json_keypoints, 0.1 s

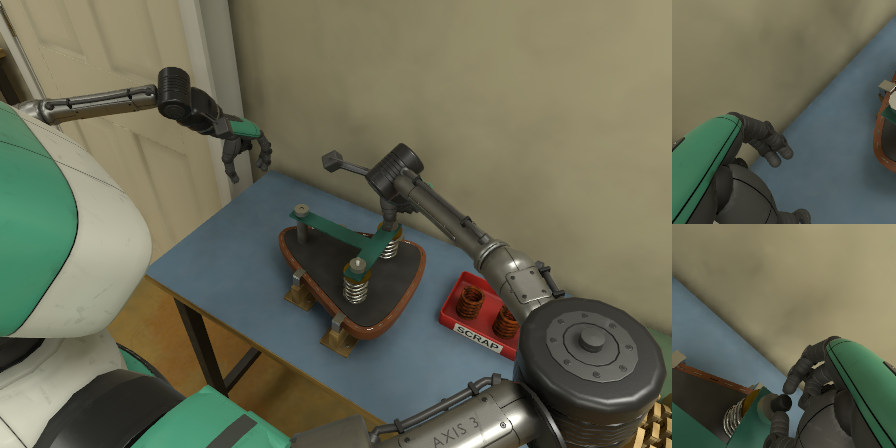R 593 -108 977, 5 1 -100, 99 14 5, 8, tips 18 30 106, 18 64 108, 6 43 71, -10 41 61, -21 39 56. L 543 194 998, 0 0 -100, -97 23 0, 50, tips 15 -14 124, 24 -79 126, 7 -79 125, -10 -40 66, -22 -39 60. Base. Camera 37 -315 1514, 63 37 -69, 53 -85 2
{"right": {"points": [587.4, -109.3, 1097.2, 579.3, -110.3, 976.7, 607.4, -106.3, 978.1], "thumb": [17.9, 29.9, 106.4], "index": [18.2, 63.8, 108.4], "middle": [6.1, 43.0, 71.0], "ring": [-9.7, 40.9, 61.0], "little": [-21.3, 39.4, 56.3]}, "left": {"points": [542.7, 193.3, 1117.8, 509.3, 201.7, 997.7, 577.1, 185.7, 997.9], "thumb": [15.2, -14.5, 124.5], "index": [23.8, -79.2, 125.5], "middle": [6.6, -79.1, 124.7], "ring": [-9.7, -40.2, 65.8], "little": [-21.5, -39.2, 59.5]}, "base": [0.0, 0.0, 0.000]}

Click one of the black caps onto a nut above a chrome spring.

{"right": {"points": [586.5, -108.5, 1105.8, 578.4, -109.5, 985.3, 606.5, -105.4, 986.7], "thumb": [17.8, 30.2, 106.4], "index": [17.2, 63.8, 107.4], "middle": [6.1, 44.0, 74.0], "ring": [-9.7, 40.4, 65.2], "little": [-20.9, 39.5, 58.3]}, "left": {"points": [542.6, 193.4, 1117.8, 509.1, 201.8, 997.7, 577.2, 185.8, 997.9], "thumb": [15.1, -13.7, 124.3], "index": [23.9, -78.8, 125.1], "middle": [6.5, -79.4, 124.6], "ring": [-9.8, -40.0, 65.1], "little": [-21.3, -39.3, 59.6]}, "base": [0.0, 0.1, 0.000]}
